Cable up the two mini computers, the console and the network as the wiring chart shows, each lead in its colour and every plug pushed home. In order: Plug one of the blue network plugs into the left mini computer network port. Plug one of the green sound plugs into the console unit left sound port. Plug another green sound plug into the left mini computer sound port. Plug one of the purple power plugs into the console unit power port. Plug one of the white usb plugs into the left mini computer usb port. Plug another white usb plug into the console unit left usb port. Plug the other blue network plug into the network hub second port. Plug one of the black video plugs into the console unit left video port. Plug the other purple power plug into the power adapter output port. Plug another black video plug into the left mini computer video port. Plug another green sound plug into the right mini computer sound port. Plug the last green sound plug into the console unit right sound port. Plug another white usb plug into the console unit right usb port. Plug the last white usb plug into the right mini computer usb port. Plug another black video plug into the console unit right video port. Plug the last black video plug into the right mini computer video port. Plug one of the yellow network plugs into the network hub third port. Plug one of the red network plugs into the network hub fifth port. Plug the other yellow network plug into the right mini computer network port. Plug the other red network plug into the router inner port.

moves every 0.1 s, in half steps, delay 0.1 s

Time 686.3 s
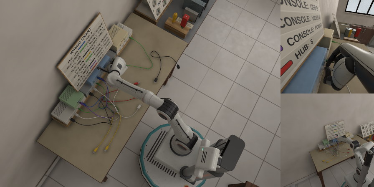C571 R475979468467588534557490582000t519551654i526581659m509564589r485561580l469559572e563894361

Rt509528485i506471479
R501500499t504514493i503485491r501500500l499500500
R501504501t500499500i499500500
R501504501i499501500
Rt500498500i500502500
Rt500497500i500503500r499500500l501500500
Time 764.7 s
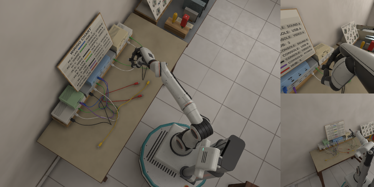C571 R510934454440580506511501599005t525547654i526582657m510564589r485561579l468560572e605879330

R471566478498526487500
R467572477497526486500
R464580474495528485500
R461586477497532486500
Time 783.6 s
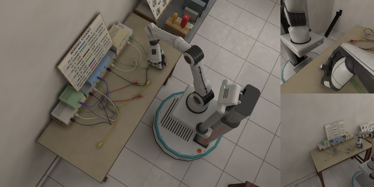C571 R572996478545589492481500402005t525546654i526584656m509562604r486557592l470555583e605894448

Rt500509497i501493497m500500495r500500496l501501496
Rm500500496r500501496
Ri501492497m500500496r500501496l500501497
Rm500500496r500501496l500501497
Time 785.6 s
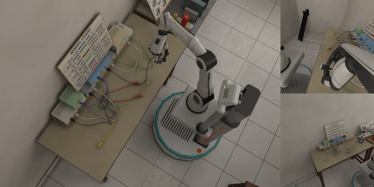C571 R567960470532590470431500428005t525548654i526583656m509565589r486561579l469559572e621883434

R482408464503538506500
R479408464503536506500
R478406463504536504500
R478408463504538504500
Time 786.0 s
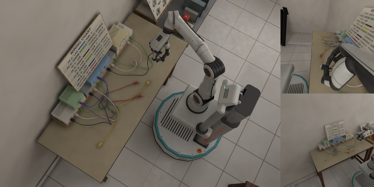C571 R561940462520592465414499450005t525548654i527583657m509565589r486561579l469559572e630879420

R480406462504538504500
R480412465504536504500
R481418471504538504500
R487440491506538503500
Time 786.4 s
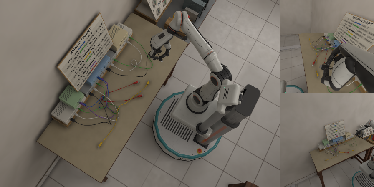C571 R555921454508593464403499476005t525548654i527583657m509565589r486561579l469559572e638879407

R495468514506538503500
R500492535503538503500
R503508549503538503500
R506520558504536501500
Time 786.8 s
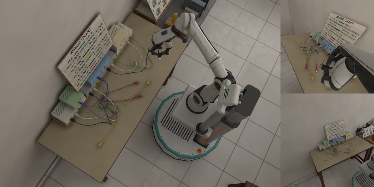C571 R553915458497594466400498505005t525548654i527583657m509565589r486561579l469559572e643879399

R509524561506538500500
R509526563506538500500
R509524561506538500500
R508524562506538500500
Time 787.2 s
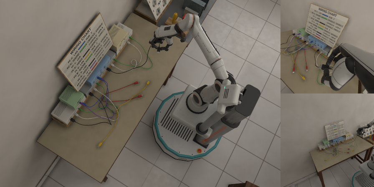C571 R554919471488595470405498532005t525548654i527583657m509565589r486561579l469559572e644880396

R509524561504538498500
R508526562506538497500
R508526562506538497500
R508526559507538498500
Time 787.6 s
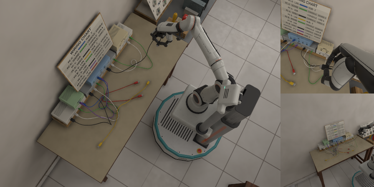C571 R555924484481595476418498557005t525548654i527583657m509565589r486561579l469559572e645880394

R508526559507538498500
R502528551506538497500
R496532540504538498500
R487538526503538500500
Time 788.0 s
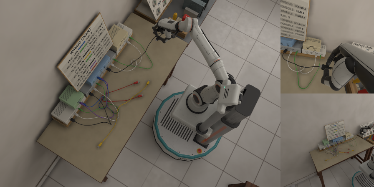C571 R555929496476596484438498578005t525548654i527583657m509565589r486561579l469559572e645880394

R481542515501538501500
R475544504501538501500t503514494i501485492
R470548494500538503500
R469548490502536504500
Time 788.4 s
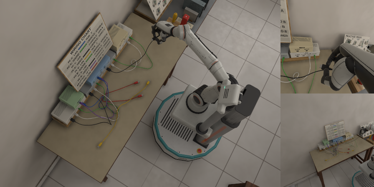C571 R550938499471595491463498593005t526548654i526583656m509565589r486561579l469559572e648881394

R469546490502536504500
R467544491500536506500
R467546491500536506500
R466546490502536504500
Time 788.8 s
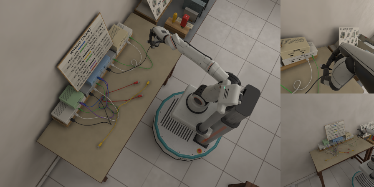C571 R543948497465594499489497599005t527548654i525583656m509565589r486561579l469559572e650880396

R466546490502536504500
R464546491500536506500
R464546491502538507500
R464546488502538507500
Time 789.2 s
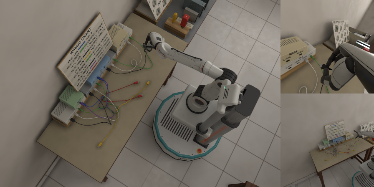C571 R535958496463592510517496598005t527548654i525583656m509565589r486561579l469559572e646879404

R464546488502536507500
R463548490503536506500
R462548491502536504500
R450552500502534504500
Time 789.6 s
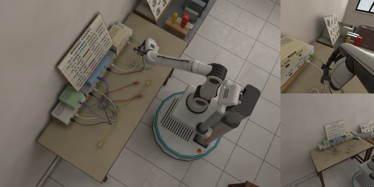C571 R527968494463590523544495590005t527548654i525583656m509565589r486561579l469559572e633879411

R440558512502530504500
R443552520501518501500
R451536523501508501500
R471518516
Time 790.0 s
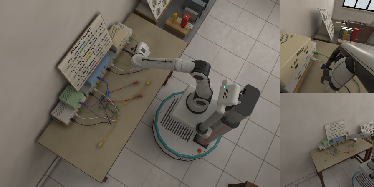C571 R514979497467589531560495580005t527548654i525583656m509565589r486561579l469559572e611883418

hold
Rt500514494i503486493
Rt500509497i502490496
Rt499506498i501493497
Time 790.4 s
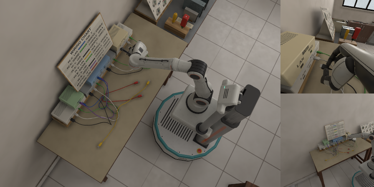C571 R512981499466589531560495580005t526548654i526583656m509565589r486561579l469559572e607884420

hold
hold
R501496501
hold
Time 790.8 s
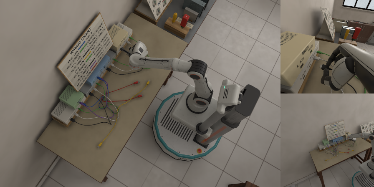C571 R512981499466589531560495580006t526547655i525583657m509565589r486561579l469559572e607884420

hold
hold
R490498502500498500500
R479498502499496499500
R473500505499496499500
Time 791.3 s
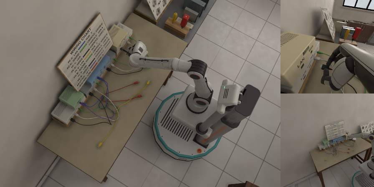C571 R511980499466589531560495580006t526547655i525583657m509565589r486561579l469559572e606885420

R473500508500496500500
R478498509
R483498509
R489496506
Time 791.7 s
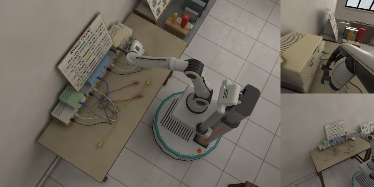C571 R505981500466589529558495582006t526547655i525583657m509565589r486561579l469559572e602887422

R494498503
R499498501
hold
hold
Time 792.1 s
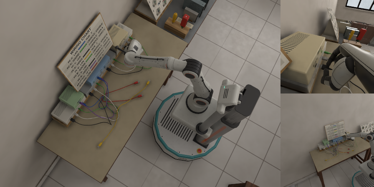C571 R503981501466589529558495582006t526547655i525583657m509565589r486561579l469559572e600887422

hold
R501496501
R499496501
R497498503
R497498503
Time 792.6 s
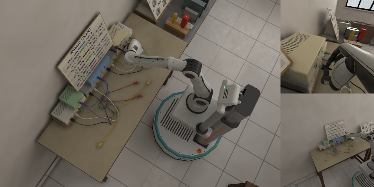C571 R502980502466589529558495582006t526547655i525583657m509565589r486561579l469559572e600887422

R497498503
R494498503
Rt500509496i502491496
Rt501510496i502490495
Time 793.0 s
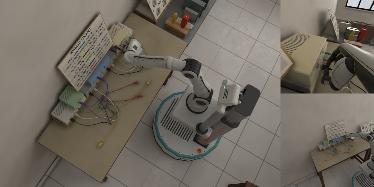C571 R501980502466589530558495581005t525547655i525583657m509565589r486561579l469559572e599888423

Rt501512495i502488494
Rt501513495i502487494
Rt502515494i503485493
Ri503485492
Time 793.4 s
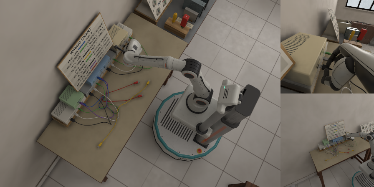C571 R501980502466589530558495581005t525548654i525583657m509565589r486561579l469559572e599888423

R499500501500498500500t503518492i504482490m500499501l500500501
R492500506t504527486i506473483r500500501
R486500509t504529484i506471481
R486500509503502500500t505529484i505471481r500501500l501500500
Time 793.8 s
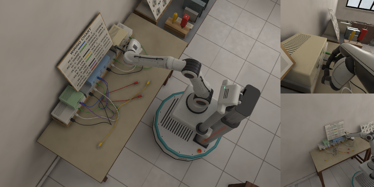C571 R501980502466589529557495582004t524548654i526583657m509564590r486561580l468559573e599888423

R488500507504504501500m500500499
R486500509506506500500
R486500509504506498500
R485500508504506498500
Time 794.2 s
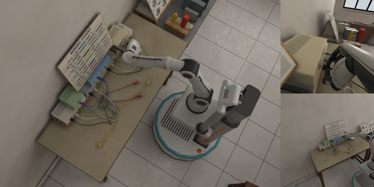C571 R500980503467588533561493579004t521549654i525584657m509564589r486561580l469560573e596889423

R486502509504506498500
hold
R488500507501504499500
R486500509
